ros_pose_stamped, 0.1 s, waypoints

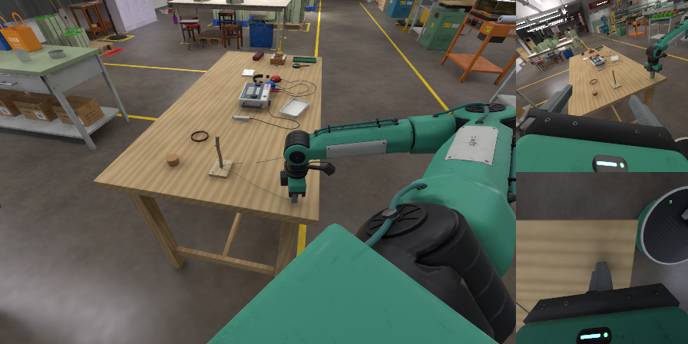R 382 -452 14, -5 -5 -100, -72 69 0, 0. L 535 105 372, 37 -90 -25, -87 -24 -42, 110. Camera 116 -56 579, 54 -48 -69, -66 -75 0
right_pose: {position: {x: 0.3817, y: -0.4516, z: 0.0141}, orientation: {x: 0.394, y: -0.919, z: 0.012, w: 0.032}}
right_gripper: {position: 0.0000}
left_pose: {position: {x: 0.5347, y: 0.1048, z: 0.3723}, orientation: {x: 0.541, y: -0.575, z: 0.573, w: 0.218}}
left_gripper: {position: 0.1100}

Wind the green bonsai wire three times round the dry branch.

right_pose: {position: {x: 0.3907, y: -0.4549, z: 0.0664}, orientation: {x: 0.492, y: -0.868, z: 0.056, w: 0.041}}
left_pose: {position: {x: 0.5341, y: 0.1052, z: 0.3721}, orientation: {x: 0.541, y: -0.575, z: 0.574, w: 0.218}}
